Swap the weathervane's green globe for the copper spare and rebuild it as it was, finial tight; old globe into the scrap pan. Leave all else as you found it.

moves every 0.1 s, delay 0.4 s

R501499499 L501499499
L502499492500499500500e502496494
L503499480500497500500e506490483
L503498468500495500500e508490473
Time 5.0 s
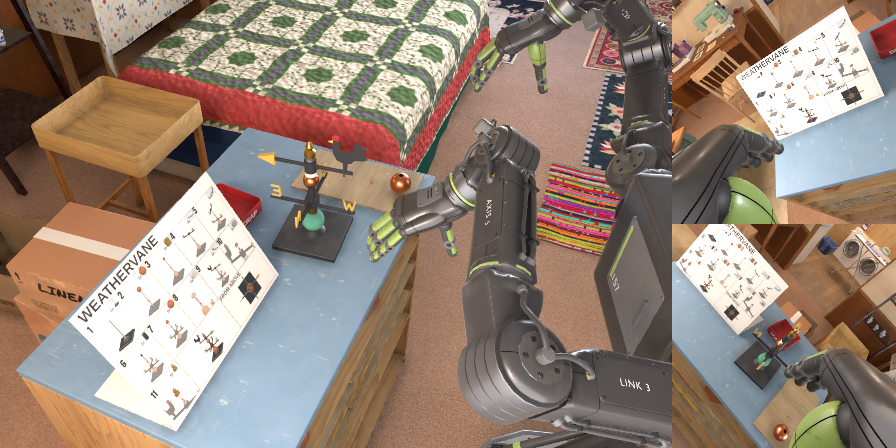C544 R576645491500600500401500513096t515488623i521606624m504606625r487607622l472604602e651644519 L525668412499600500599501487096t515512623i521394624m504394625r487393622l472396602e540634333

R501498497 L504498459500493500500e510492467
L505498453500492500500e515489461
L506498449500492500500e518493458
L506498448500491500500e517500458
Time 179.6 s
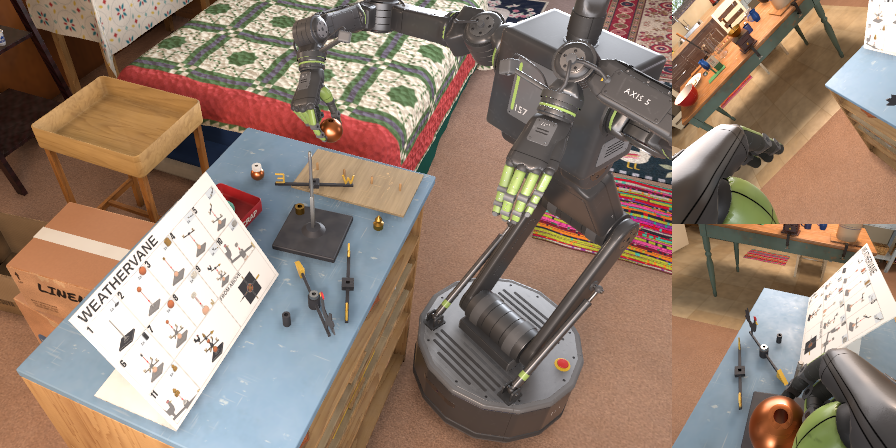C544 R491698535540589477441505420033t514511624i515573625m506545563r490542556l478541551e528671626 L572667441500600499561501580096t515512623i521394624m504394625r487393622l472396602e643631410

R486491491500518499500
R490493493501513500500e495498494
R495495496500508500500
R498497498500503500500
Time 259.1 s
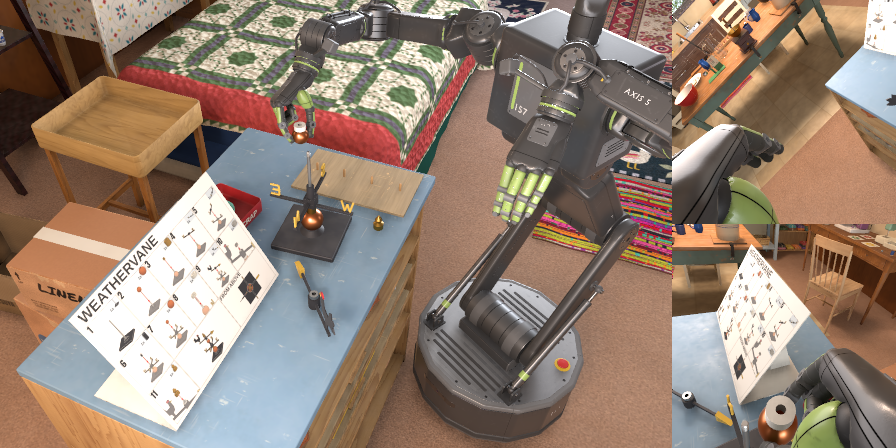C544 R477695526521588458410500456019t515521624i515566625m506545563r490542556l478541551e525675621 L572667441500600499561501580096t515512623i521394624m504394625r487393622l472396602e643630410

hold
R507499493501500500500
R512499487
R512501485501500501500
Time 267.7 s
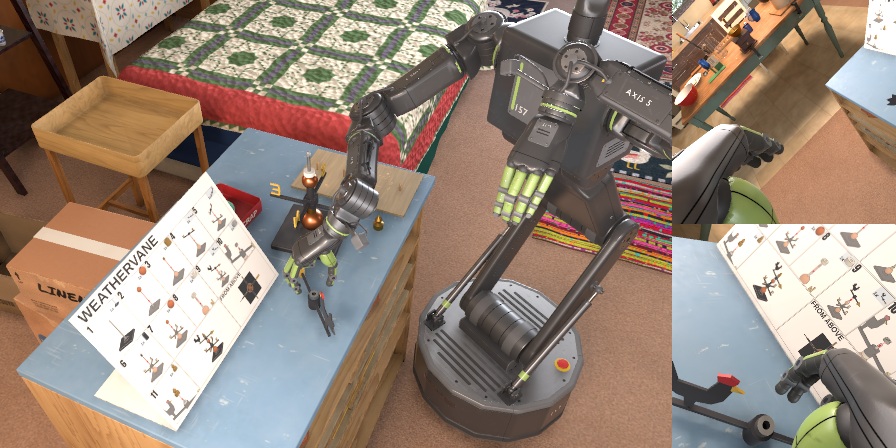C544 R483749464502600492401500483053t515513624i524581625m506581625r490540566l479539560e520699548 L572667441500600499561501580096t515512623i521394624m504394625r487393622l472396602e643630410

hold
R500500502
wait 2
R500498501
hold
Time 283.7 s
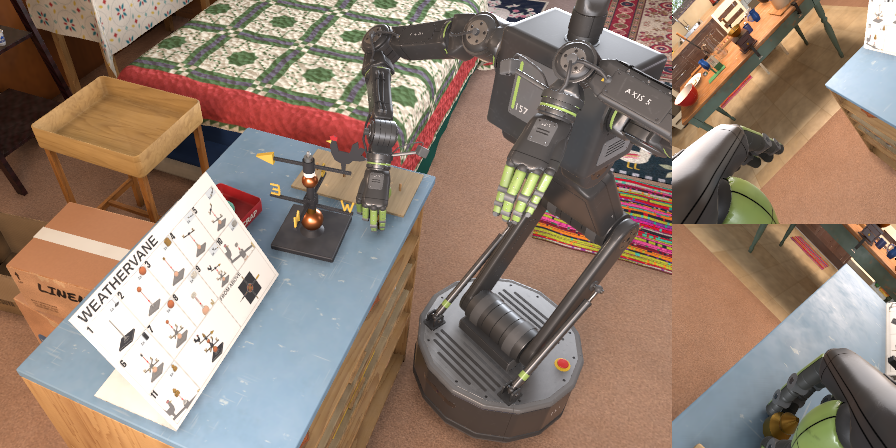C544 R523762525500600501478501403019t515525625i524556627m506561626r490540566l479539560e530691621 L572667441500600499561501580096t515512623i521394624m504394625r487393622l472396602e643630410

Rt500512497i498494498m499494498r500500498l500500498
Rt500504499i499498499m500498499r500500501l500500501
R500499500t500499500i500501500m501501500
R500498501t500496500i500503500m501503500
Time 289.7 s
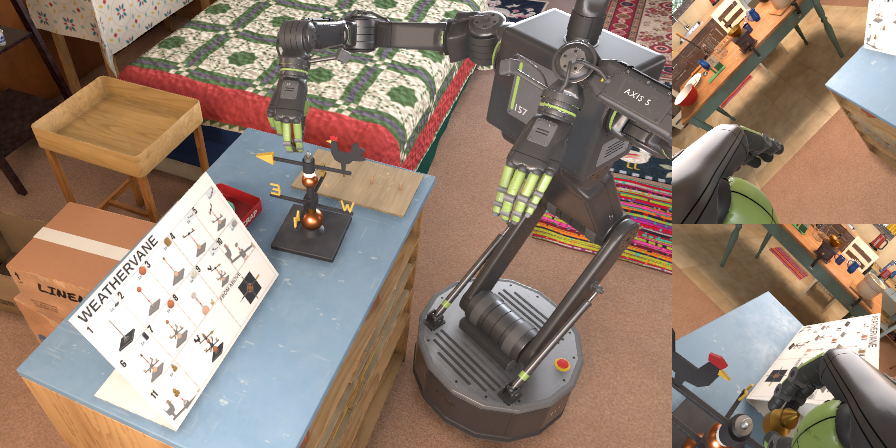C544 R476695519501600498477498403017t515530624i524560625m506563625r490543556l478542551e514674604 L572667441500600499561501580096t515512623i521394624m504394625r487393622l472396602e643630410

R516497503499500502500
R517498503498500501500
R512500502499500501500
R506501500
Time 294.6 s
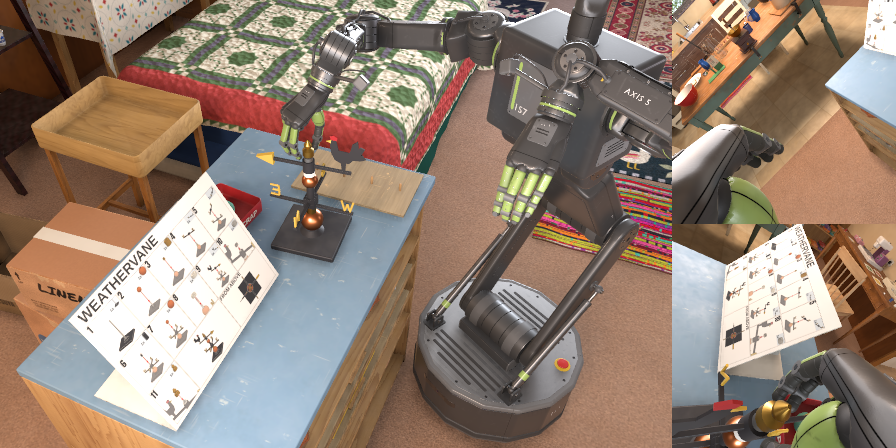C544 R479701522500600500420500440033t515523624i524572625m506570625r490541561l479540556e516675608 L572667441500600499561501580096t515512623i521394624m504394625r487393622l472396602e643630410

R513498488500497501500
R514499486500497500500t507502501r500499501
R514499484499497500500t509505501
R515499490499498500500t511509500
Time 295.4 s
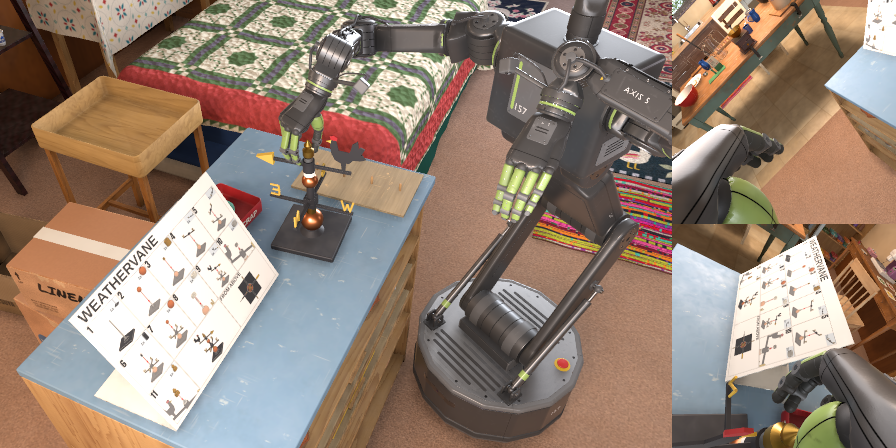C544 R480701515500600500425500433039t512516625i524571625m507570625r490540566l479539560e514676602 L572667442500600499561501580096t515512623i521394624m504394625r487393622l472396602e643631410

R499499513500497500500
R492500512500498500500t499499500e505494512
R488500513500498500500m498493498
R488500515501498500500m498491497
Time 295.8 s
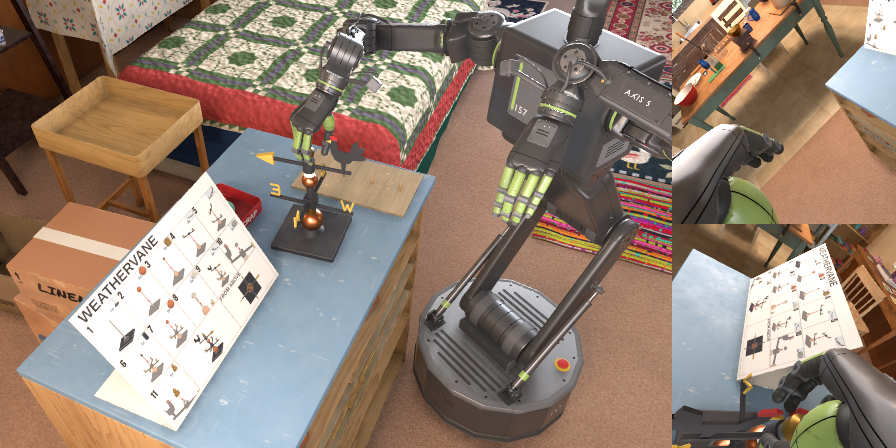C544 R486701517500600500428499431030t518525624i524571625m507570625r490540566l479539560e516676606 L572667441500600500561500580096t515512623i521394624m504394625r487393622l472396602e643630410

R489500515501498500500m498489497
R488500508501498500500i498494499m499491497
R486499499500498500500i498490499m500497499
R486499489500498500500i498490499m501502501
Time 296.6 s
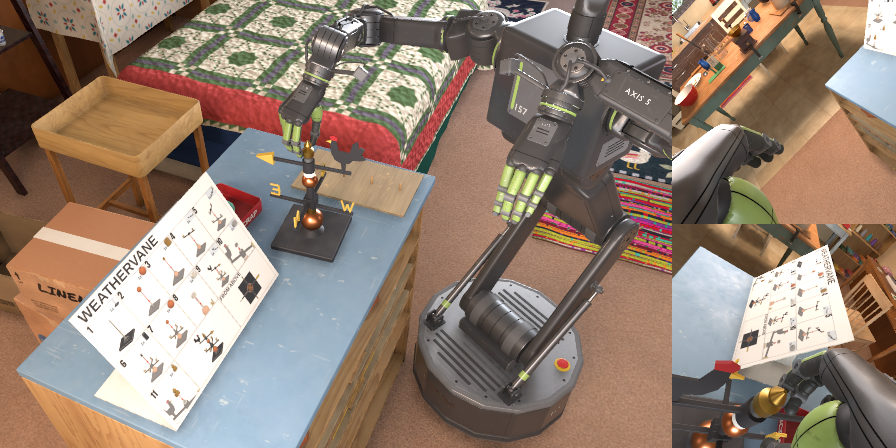C544 R479701524500600500434499425030t515523624i524572625m506566624r490540566l479539560e518674612 L572667442500600499561501580096t515512623i521394624m504394625r487393622l472396602e643630410

R515498491500497500500
R516498488500497500500t505504500
R515498487499497500500t507506500
R515499494499497500500t508509500
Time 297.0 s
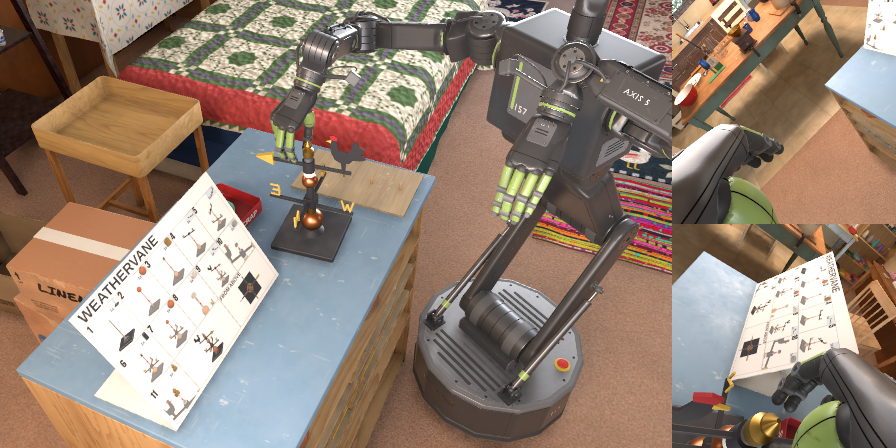C544 R476701519500600500437500423033t513522624i523569625m506570625r490540566l479539560e516675606 L572667441500600499561501580096t515512623i521394624m504394625r487393622l472396602e643630410

R515499504500497500500t506511499
R514499514500498500500t501503499
R511499518500498500500t498499500
R504499516500497500500
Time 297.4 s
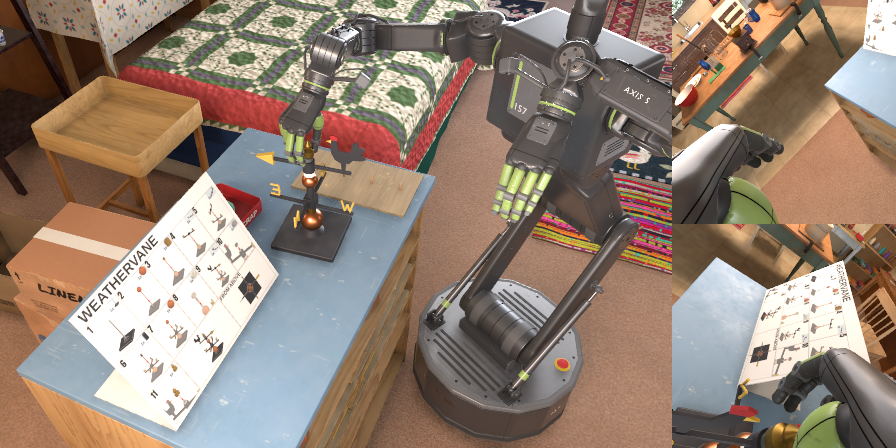C544 R482701514500600500441499419036t515519625i523570625m506570625r490540566l479539560e515676604 L572667442500600499561501580096t515512623i521394624m504394625r487393622l472396602e643630410

R496498512500497500500
R490499510500498500500t499499500
R486500510500498500500m498493498
R485500512501498500500m498490497
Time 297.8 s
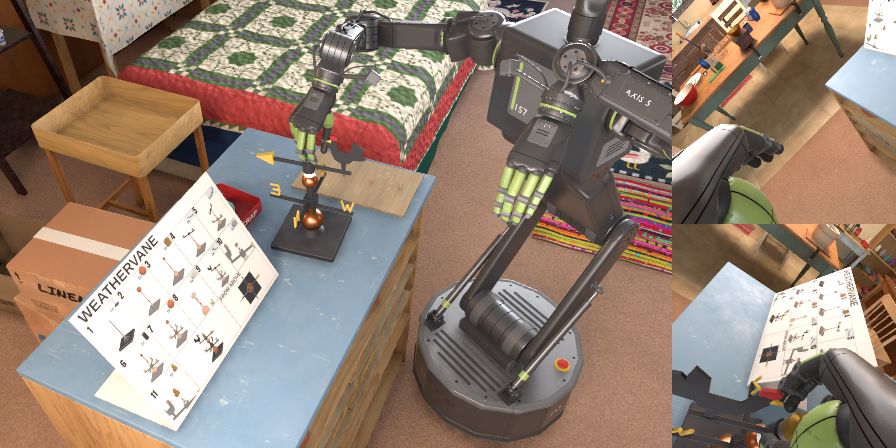C544 R487701519499600500444499417031t517525624i523570625m507573626r490540566l479539560e518675611 L572667441500600499561501580096t515512623i521394624m504394625r487393622l472396602e643630410

R486500512501498500500i500499500m498489497
R486500506500498500500
R487500496500498500500i499491499m500499500
R490499487500497500500i499491499m501503501
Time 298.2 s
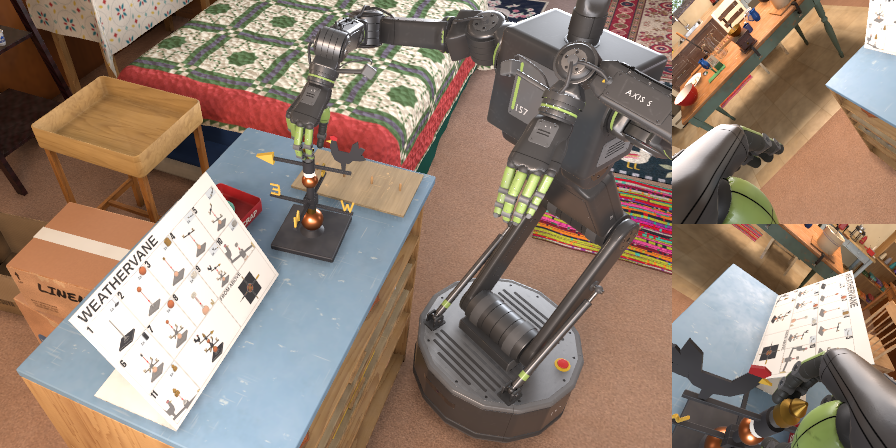C544 R484700522500600499447499415035t515524624i524571625m507577627r490540566l479539560e519674612 L572667441500600500560501580096t515512623i521394624m504394625r487393622l472396602e643630410

R493499482i499497499
R500499484500498501500i500501500
R507499488500497501500
R513498493500497500500m500501500
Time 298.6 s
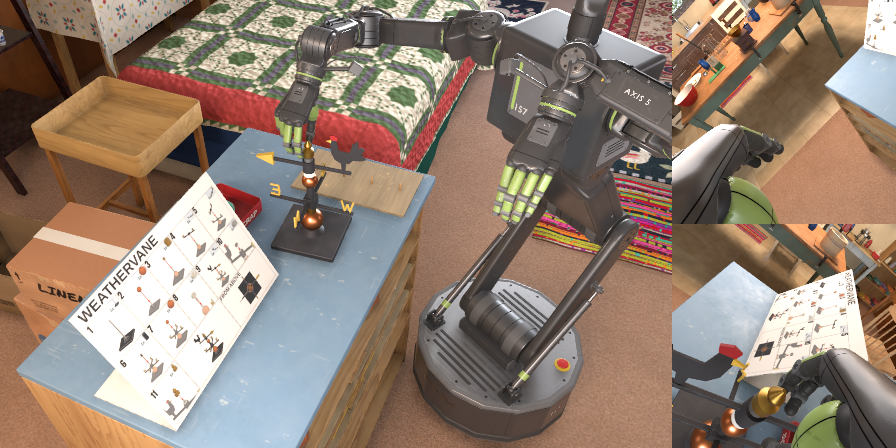C544 R478701524500600499450499413030t515524624i524572626m505566624r490540566l479539560e518675611 L572667442500600499561501580096t515512623i521394624m504394625r487393622l472396602e643630410

R516498494500497500500
R518499492500497500500t506503500
R518499490500497500500t508506500
R517499496500497500500t508509499e501497504
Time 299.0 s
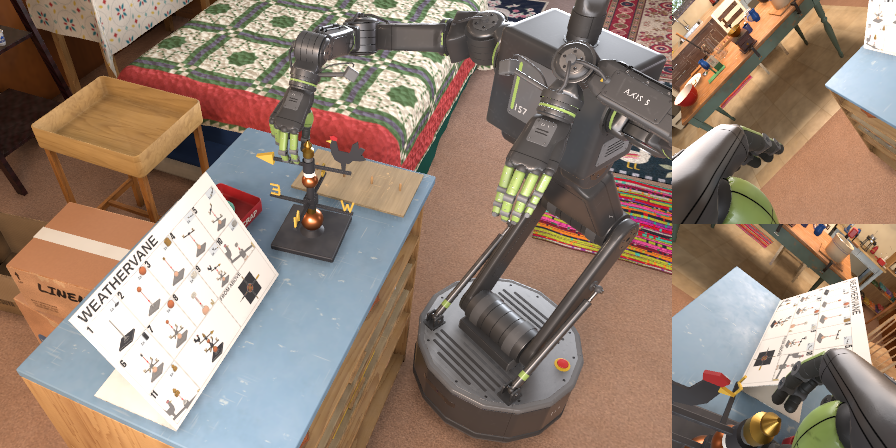C544 R477701517499600500454499411033t511521624i524570625m506570625r490540566l479539560e515676605 L572667441500600499561501580096t515512623i521394624m504394625r487393622l472396602e643630410

R514499506500497500500t506510499
R510499516500498500500t500503499
R508499520500498500500t498499500
R501499517500497500500
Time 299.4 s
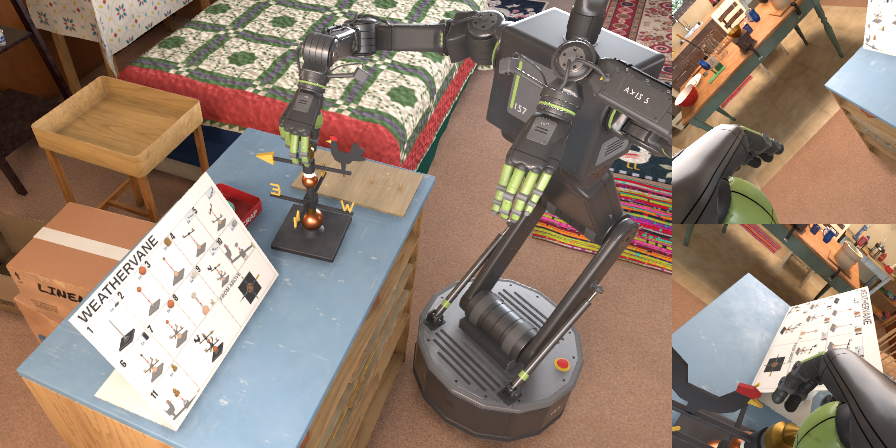C544 R482701515500600500458500409038t513517625i524570625m506570625r490540566l479539560e515677604 L572667442500600499561501580096t515512623i521394624m504394625r487393622l472396602e643630410

R494498511499497500500
R487499507500498500500t499499500
R483500507501498500500m499493498
R484500508501498500500m499490498
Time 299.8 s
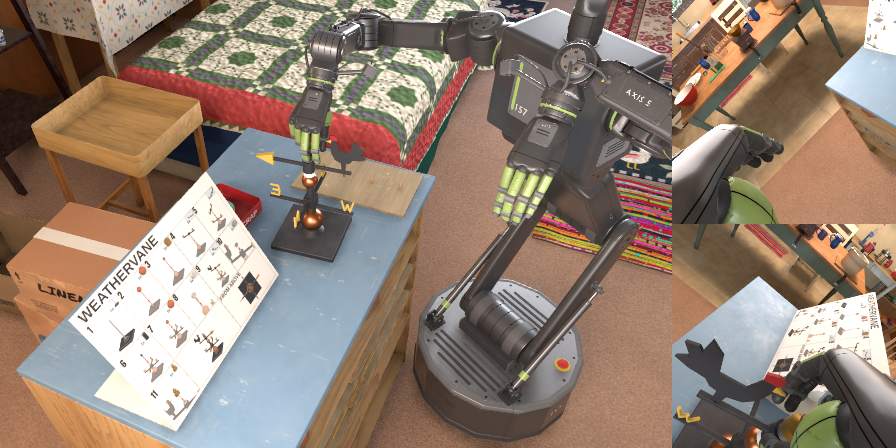C544 R487701520499600500462500408031t516525624i524570625m506573626r490540566l479539560e518674612 L572667441500600499560501580096t515512623i521394624m504394625r487393622l472396602e643630410

R485500509500498500500m499490498
R486499503500498500500m499492499
R488499494500498500500i498491499m500498500
R492499485500497501500i498491499m500502501
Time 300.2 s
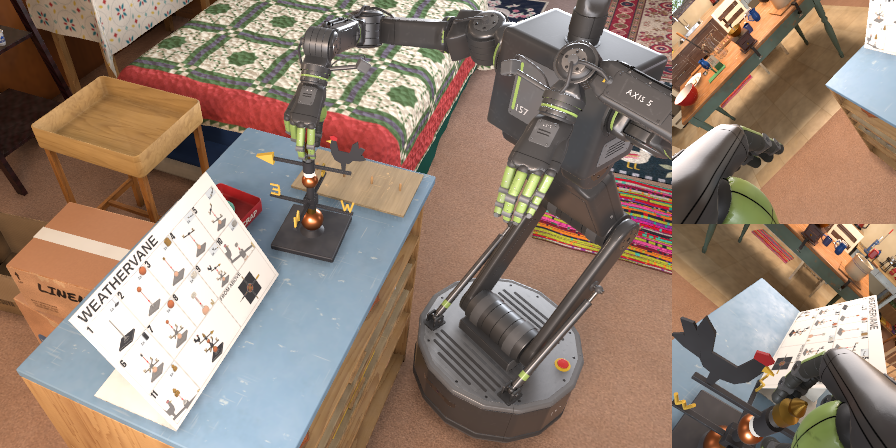C544 R483701522500600500466499406035t515524624i524571625m507577626r490540566l479539560e518675612 L572667441500600500560501580096t515512623i521394624m504394625r487393622l472396602e643630410

R496499481500497501500i499496500m500504501
R503499483500498500500i500501500
R510499490500498500500
R514498495500497501500
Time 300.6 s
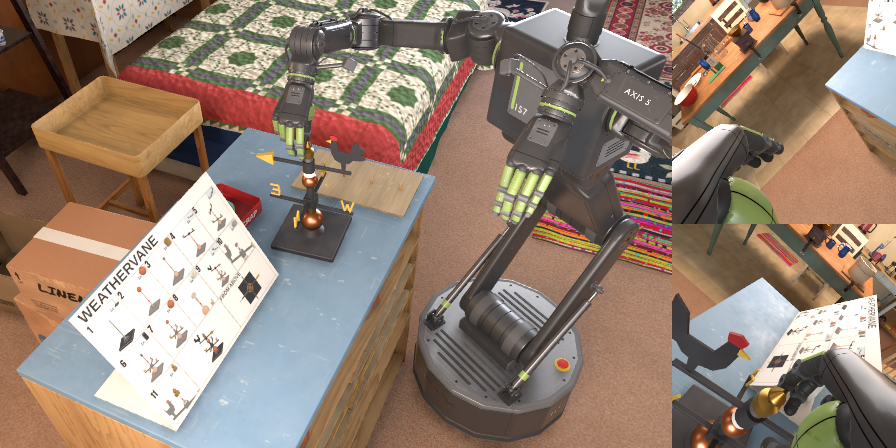C544 R477701522500600499470499405030t515524624i524570625m506567625r490540566l479539560e516676607 L572667442500600499561501580096t515512623i521394624m504394625r487393622l472396602e643630410

R517498497500497500500t503501501
R520499495500497500500t507502501
R520499494500497500500t509504501
R517499500500497500500t510508500
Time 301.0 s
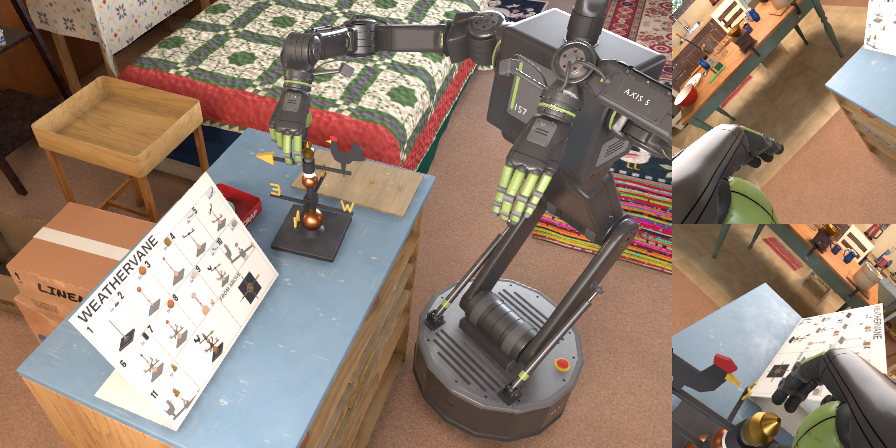C544 R477701516500600500473500404033t511522624i523570625m506570625r490540566l479539560e515676604 L572667441500600499561501580096t515512623i521394624m504394625r487393622l472396602e643630410

R510499508500497500500t506509499
R497499512t500503499
R486499511500498500500t497499500
R487499507
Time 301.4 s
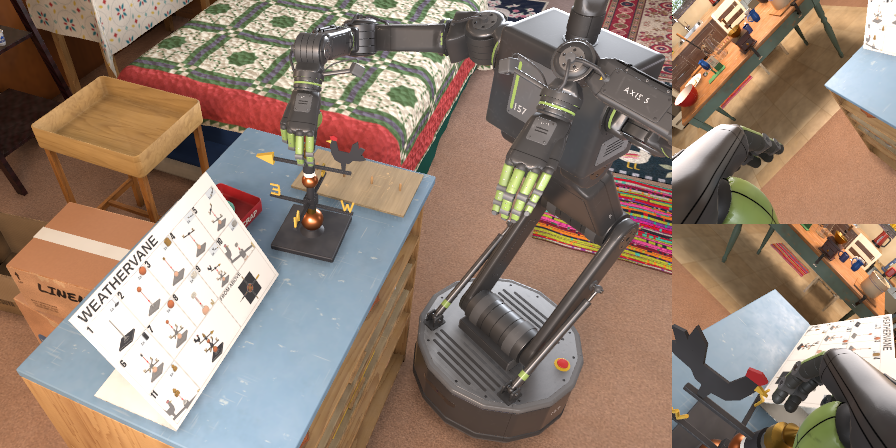C544 R484701515499600500478500402035t515520625i523570625m506570625r490540566l479539560e515677605 L572667442500600499561501580096t515512623i521394624m504394625r487393622l472396602e643630410

hold
hold
R502498499500500500500
hold
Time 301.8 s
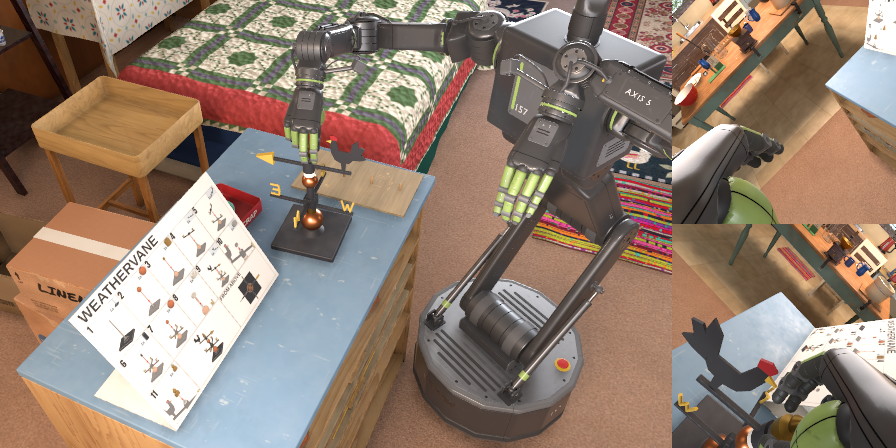C544 R482701519499600500481500402031t516524624i523570625m506570625r490540566l479539560e516676607 L572667441500600499560501580096t515512623i521394624m504394625r487393622l472396602e643630410

R500499500
R494499501
R488499501500500499500
R489499495
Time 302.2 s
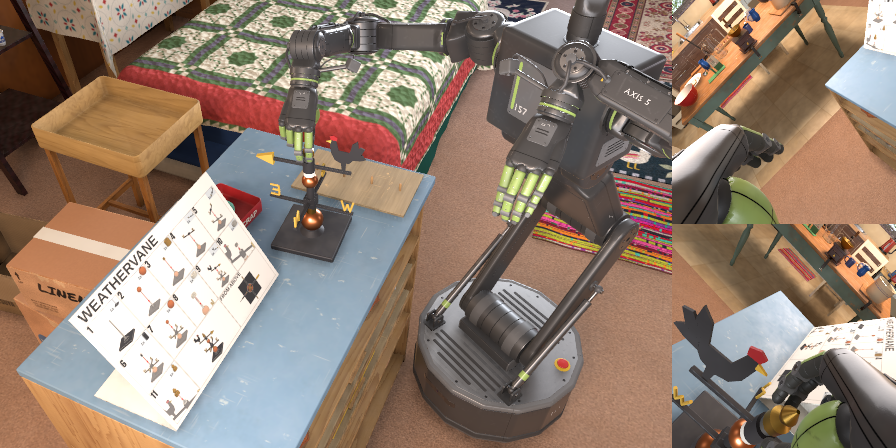C544 R481701519500600500481500402032t515523625i523570625m506570625r490540566l479539560e516676606 L572667441500600499561501580096t515512623i521394624m504394625r487393622l472396602e643630410

R493499489500499500500
R502499489
R509499493
R515498497
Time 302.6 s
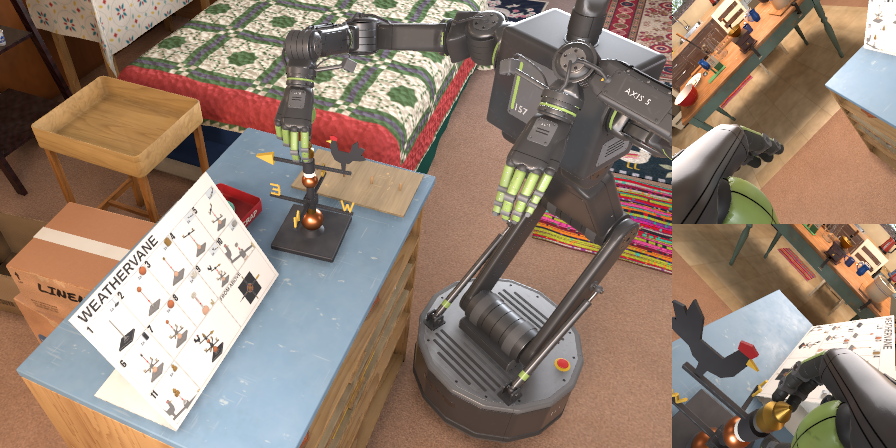C544 R478701520501600500481500402032t515523625i523570625m506570625r490540566l479539560e515677604 L572667441500600499561501580096t515512623i521394624m504394625r487393622l472396602e643630410

R518498499
R519499497t507503500
R519499495499499500500t509506499
R516499500t508509499
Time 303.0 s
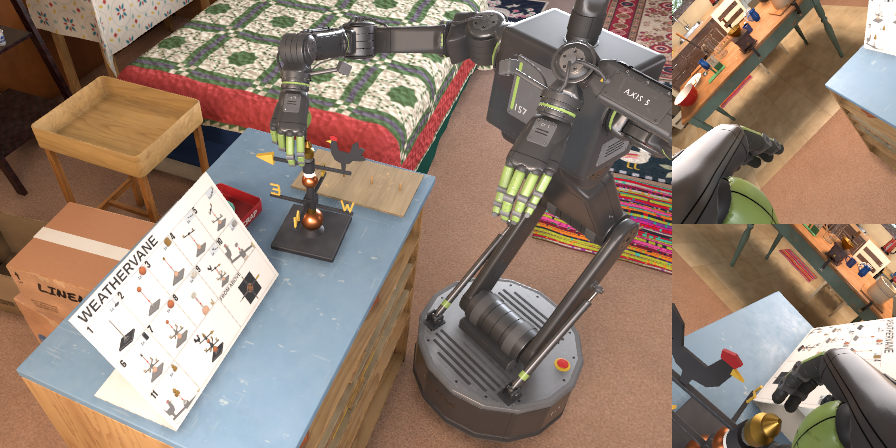C544 R478701516500600500482500402034t511522625i523570625m506570625r490540566l479539560e514677602 L572667441500600499561501580096t515512623i521394624m504394625r487393622l472396602e643630410

R511498509t505509499e504494512
R506499517t499502500
R503499520500500500500t498499500
R498500516t497497500
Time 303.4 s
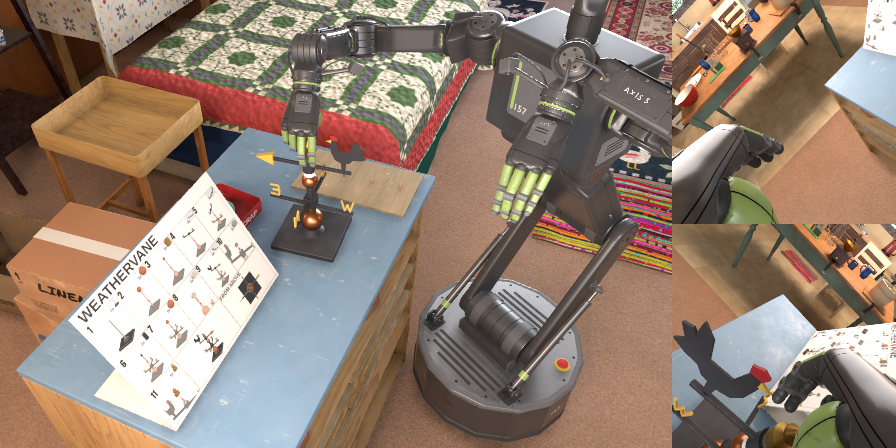C544 R485701515500600499483499401034t516521625i523570625m506570625r490540566l479539560e515677604 L572667442500600499561501580096t515512623i521394624m504394625r487393622l472396602e643630410

R492499509500499500500
R487500504m500496499
R483500503501500500500m499493498
R482500505m499491497
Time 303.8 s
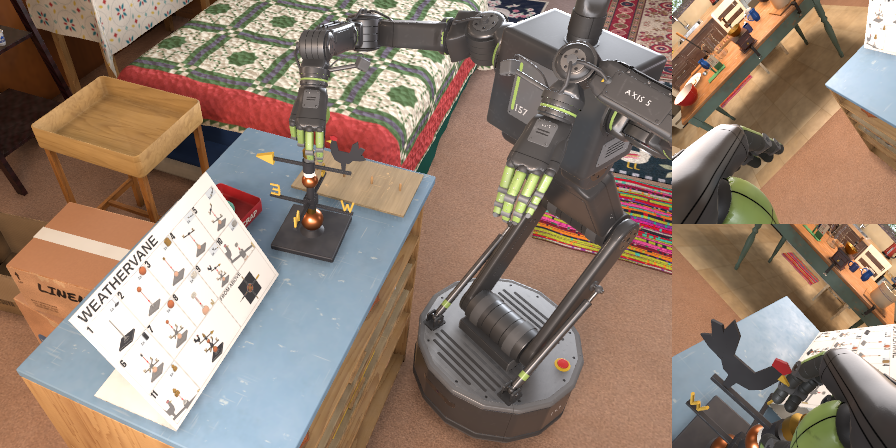C544 R487701521500600499484499401031t516525624i523570625m506572626r490540566l479539560e518675611 L572667441500600499560501580096t515512623i521394624m504394625r487393622l472396602e643630410

R484499506m499490497
R487499501m500493498
R490499492500500500500i498492499m500499500
R495499484i499491499m500502501
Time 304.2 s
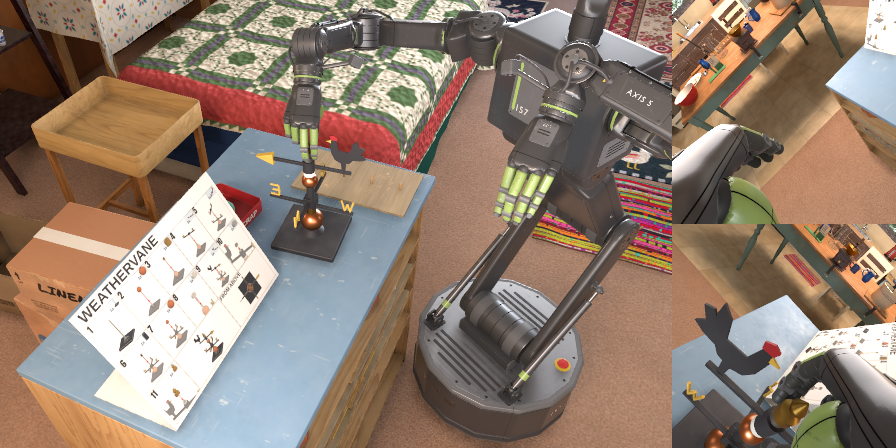C544 R482701522501600500485500401036t515523624i524573626m507575626r490540566l479539560e517676609 L572667441500600500560501580096t515512623i521394624m504394625r487393622l472396602e643630410

R500499480i500496499m500503501
R505498485i501500500
R510498492500499501500
R515499497
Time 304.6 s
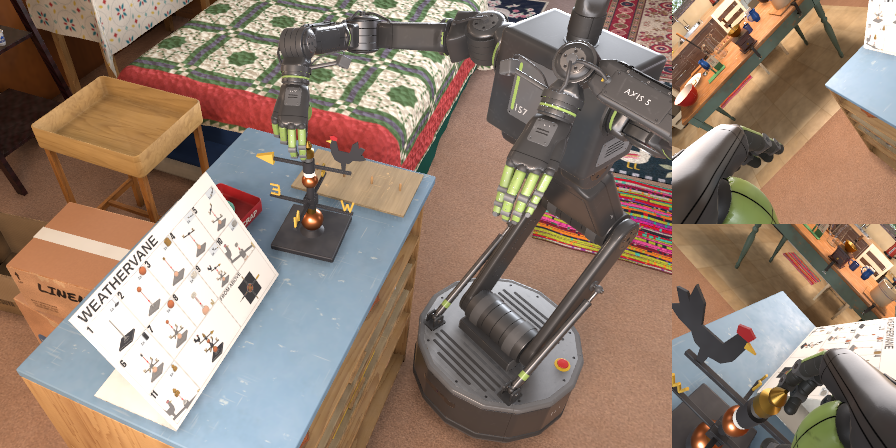C544 R477701521501600500485500401031t515523624i523571625m506567624r490540566l479539560e515676604 L572667442500600499561501580096t515512623i521394624m504394625r487393622l472396602e643630410

R518499499i500501500
R519499497t505505500
R519498495t507507500
R516498501500499499500t507509500
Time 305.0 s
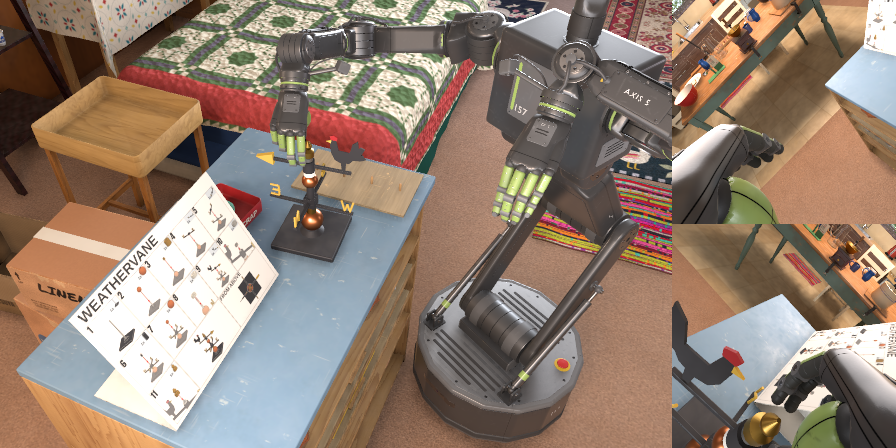C544 R478701516500600500486500401033t513521624i524569625m506570625r490540566l479539560e514677602 L572667441500600499561501580096t515512623i521394624m504394625r487393622l472396602e643630410

R511499509t505510499
R506500518t500502500
R502499521t498499500
R496499516500499500500t497497500
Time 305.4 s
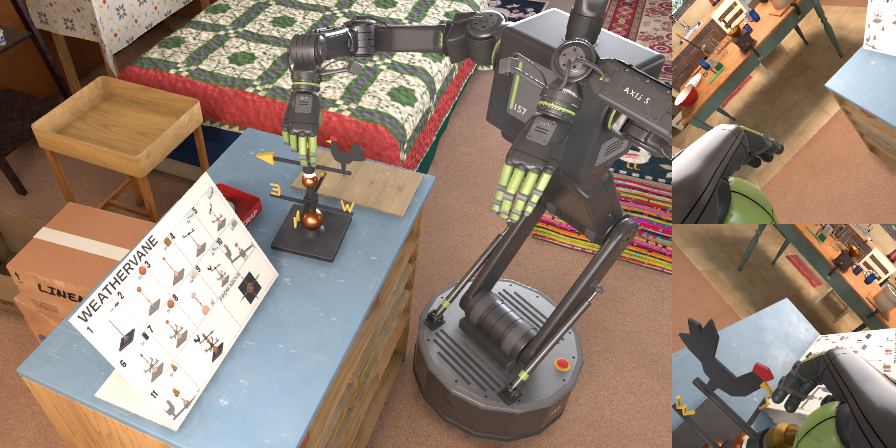C544 R485701515500600500486500401034t515521625i524570625m506570625r490540566l479539560e515677604 L572667442500600499561501580096t515512623i521394624m504394625r487393622l472396602e643631410

R492499508
R487500503
R483500502m499493499
R482500505m498491498
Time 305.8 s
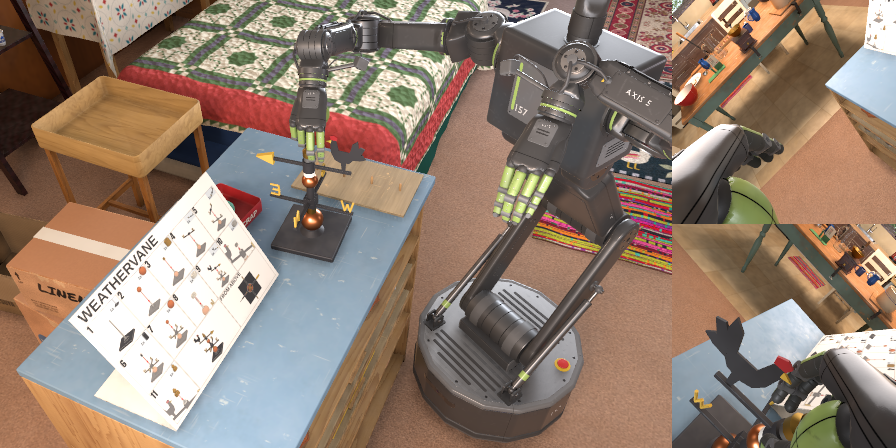C544 R487701522501600499487500401031t516525624i524570625m506573626r490540566l479539560e518676610 L572667441500600499560501580096t515512623i521394624m504394625r487393622l472396602e643630410

R483500506500500501500m499490498
R486500500i498495500m499492498
R491499491i498491499m500499499
R496499484i498491499m500503500
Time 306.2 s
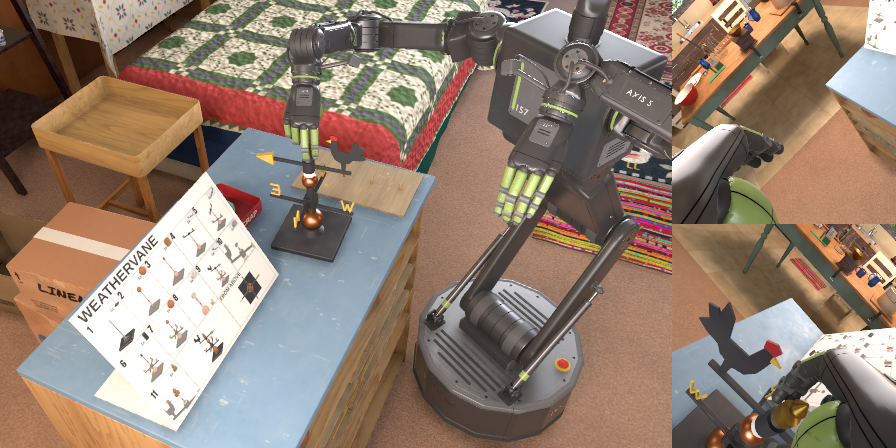C544 R483701522501600500489500401035t515523624i524571625m507576626r490540566l479539560e517676609 L572667441500600500560501580096t515512623i521394624m504394625r487393622l472396602e643630410

R500499481i499496499m501504501
R506499485500499500500i500501500
R511498492
R515498497e501497504
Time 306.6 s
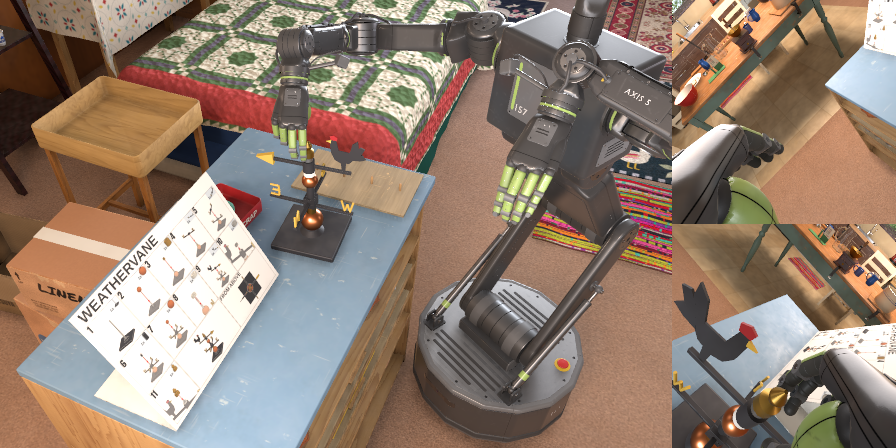C544 R477701521500600500489500401030t515523624i524570625m506567624r490540566l479539560e515677603 L572667442500600499561501580096t515512623i521394624m504394625r487393622l472396602e643630410

R517498499t503502500
R519498498500499500500t506504500
R519498496t508506500
R516498501t508509500
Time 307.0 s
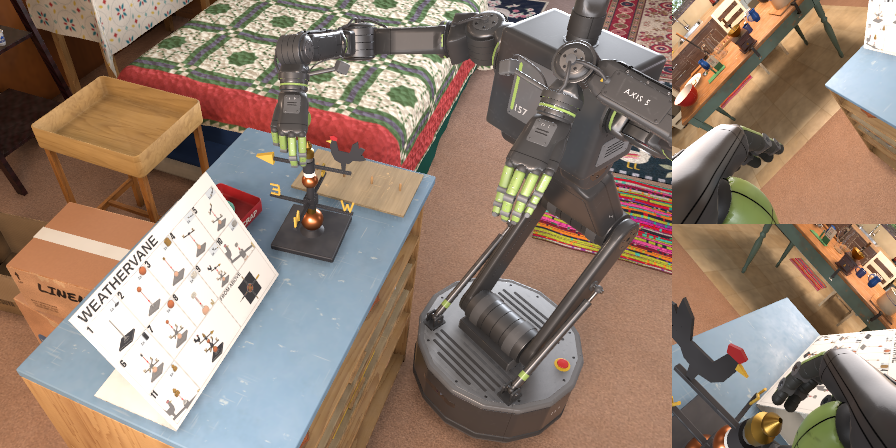C544 R478701516500600500490500401034t511521624i523569625m507570625r490540566l479539560e514677602 L572667441500600499561501580096t515512623i521394624m504394625r487393622l472396602e643630410

R511499510t505509499
R505500518t500502500
R501499520500499500500t498499500
R496499515
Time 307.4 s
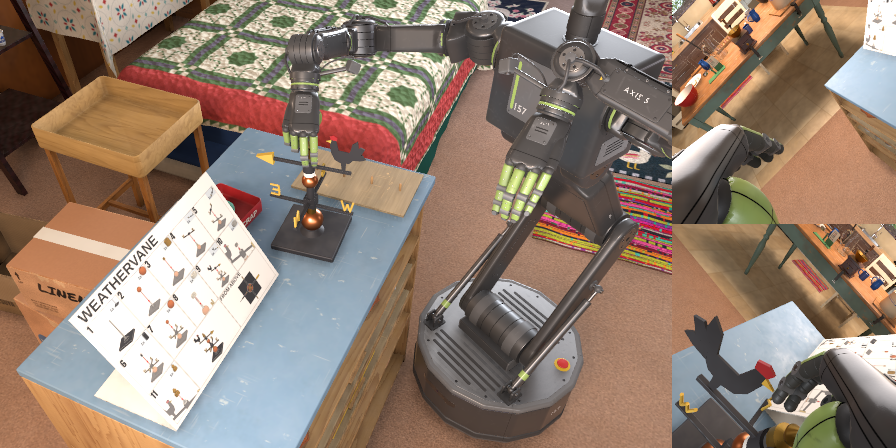C544 R485701515500600500491500400034t515521625i523570625m507570625r490540566l479539560e515677604 L572667442500600499561501580096t515512623i521394624m504394625r487393622l472396602e643630410

R492499508t498498500
R487500503
R483500502500500500500m498493499
R482500504m498491498
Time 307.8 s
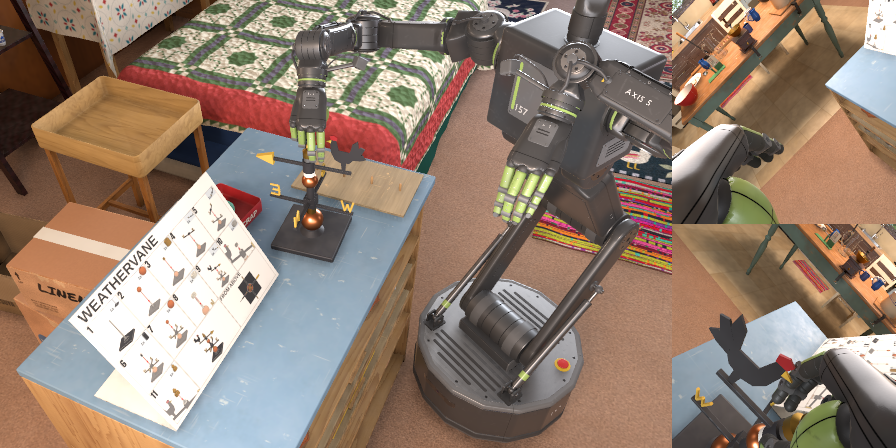C544 R487701522500600500491500400031t516525624i523570625m507572626r490540566l479539560e518676610 L572667441500600499560501580096t515512623i521394624m504394625r487393622l472396602e643630410

R483500505m498490498
R487499499m499492498
R491499491i498492499m500499499
R496499484i499492499m501502500
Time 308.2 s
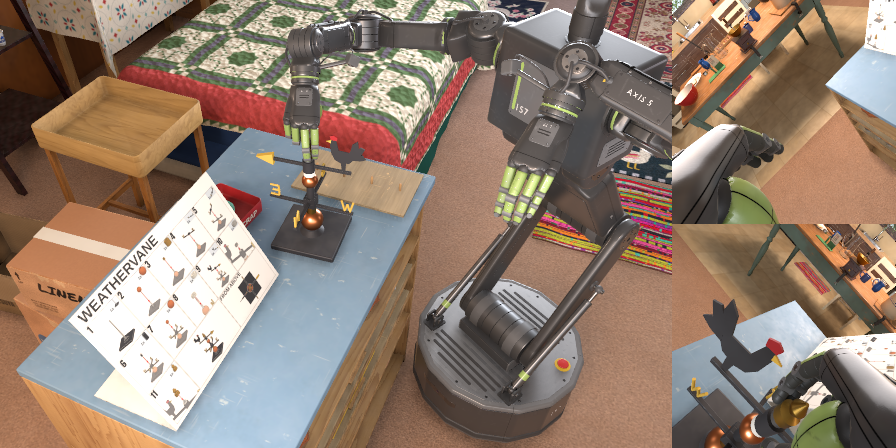C544 R483701522501600500492500400035t515523624i524571625m507577627r490540566l479539560e517676608 L572667441500600500560501580096t515512623i521394624m504394625r487393622l472396602e643630410

R501499481500499500500i500497500m501504501
R507499485i501500500
R511498492i500502500
R515498498
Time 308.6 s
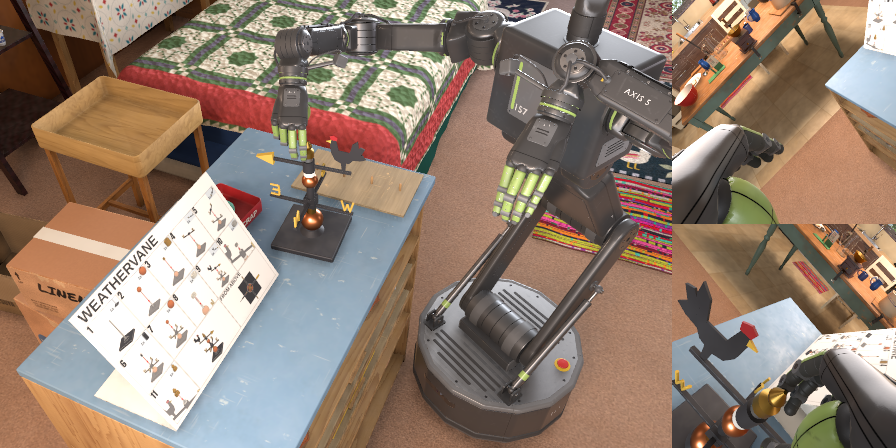C544 R476701521501600499492500400030t515523624i523570625m506567624r490540566l479539560e514677603 L572667442500600499561501580096t515512623i521394624m504394625r487393622l472396602e643630410

R518498500500499500500
R519498498t506504500
R519499497500499500500t508507500
R515499502t508509499
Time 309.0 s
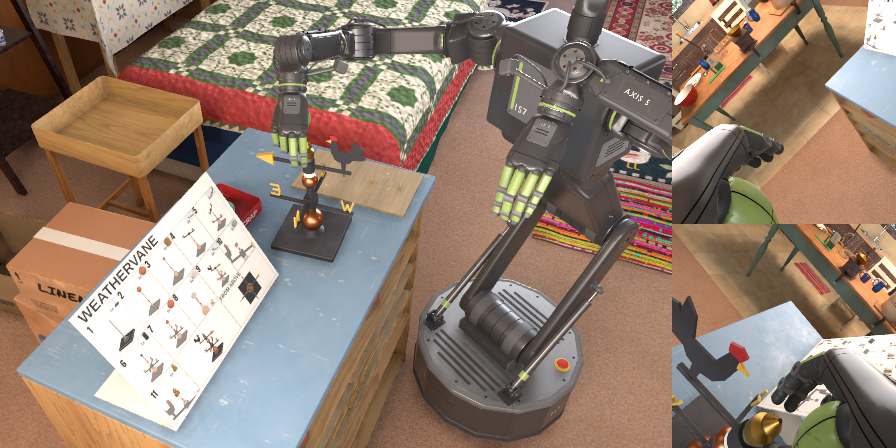C544 R478701516501600500493500400033t512521624i524569625m506570625r490540566l479539560e514677600 L572667441500600499561501580096t515512623i521394624m504394625r487393622l472396602e643630410

R508499509t505510499
R495499511t500502500
R485499508500497500500t497498500
R487499505500483500500
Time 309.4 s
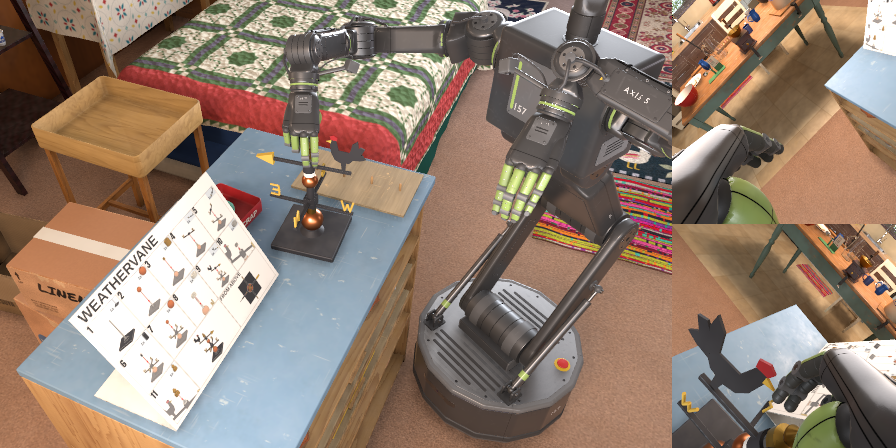C544 R485701515500600500494500400034t516521625i523570625m506570625r490540566l479539560e515677603 L572667442500600499561501580096t515512623i521394624m504394625r487393622l472396602e643630410

R495499501500468501500t498498500
R500499499500460501500
R502499499500461501500e490496468
R502499500500475501500
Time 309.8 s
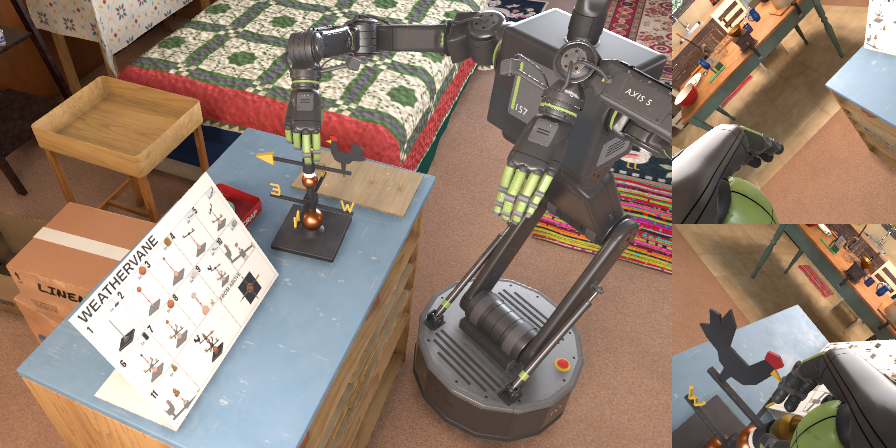C544 R483701519500600500496500400030t517525624i523570625m506570625r490540566l479539560e515677605 L572667441500600499560501580096t515512623i521394624m504394625r487393622l472396602e643630410

hold
R502498501500499500500
hold
R501499500t500504500i500496500m500495500
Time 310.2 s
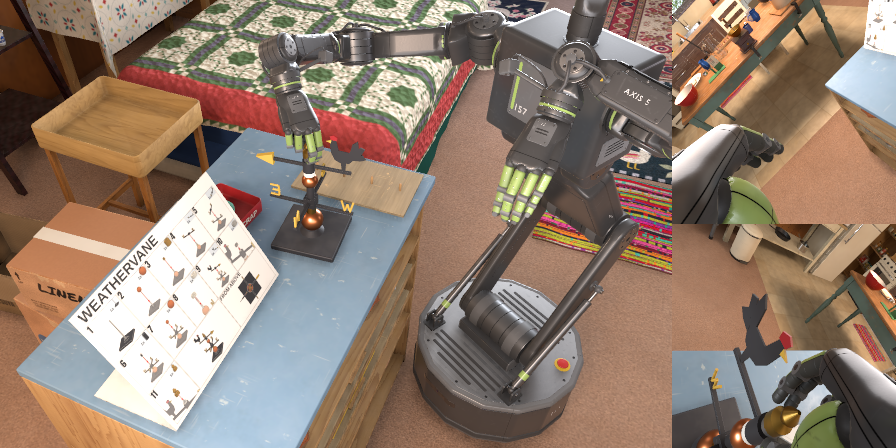C544 R481701519501600500550499414032t515523624i523570625m506570625r490540566l479539560e511677592 L572667441500600499560501580096t515512623i521394624m504394625r487393622l472396602e643630410

R500500500
R500499501t500504500m500495500
R500499501500501500500t500504500i500496500m500495500
Ri500496500m500495500
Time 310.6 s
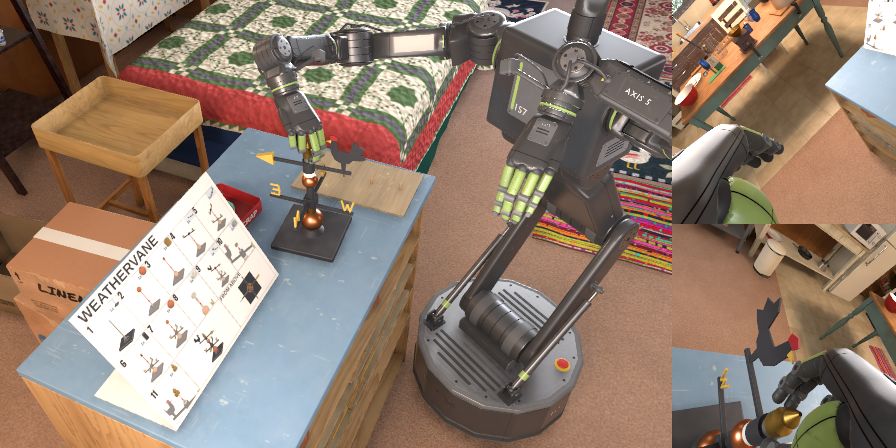C544 R482701519501600499553499415032t515523624i523570625m506570625r490540566l479539560e511677592 L572667441500600499561501580096t515512623i521394624m504394625r487393622l472396602e643630410

Rt500503500m500500499
R501499501500501501500t499500500i500501500m500498499
R501499501t501510497i499496498m500494497r500501499l500500499
R501499501500502500500t502520493i499491497m499488496r500500497l500500497
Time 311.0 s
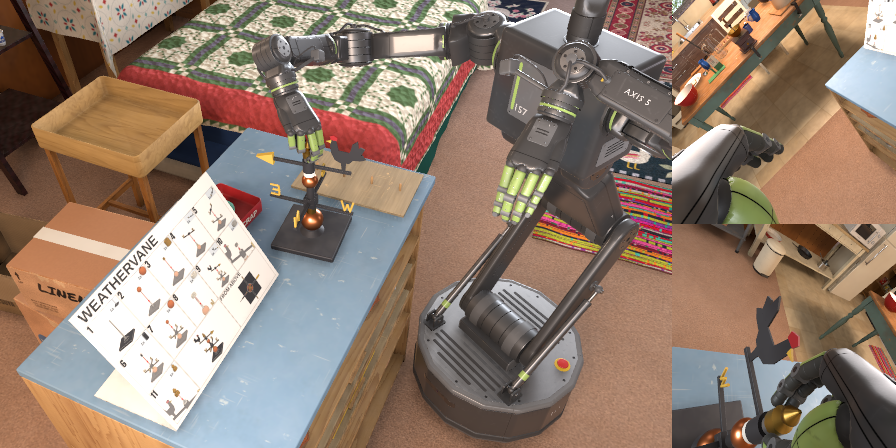C544 R481701519501600500552499415022t515528624i523566625m506565626r490540566l479539560e511677592 L572667441500600499561501580096t515512623i521394624m504394625r487393622l472396602e643630410

R501498501500510499500t502519494m499489496
R502498501500519499500i499491498r500500497
R502498501500524500500r500500497l501501497
R502498500500525500500
